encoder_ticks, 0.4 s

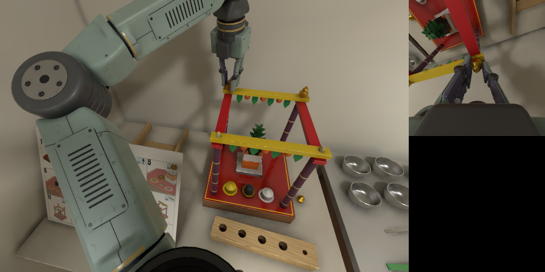R joints -28 116 69 89 68 98 -23, 700 -217 1092, 14 -14 -98, 72 70 0, 22. Torso joints 613. Base. Head -14 44. Camera 235 -20 1347, 69 -18 -70, -25 -97 0
1724,3367,2837,3063,2819,3166,1783,22,613,0,0,2048,1886,2551

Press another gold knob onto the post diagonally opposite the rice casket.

1721,3356,2846,3078,2826,3155,1779,0,613,0,0,2048,1886,2551
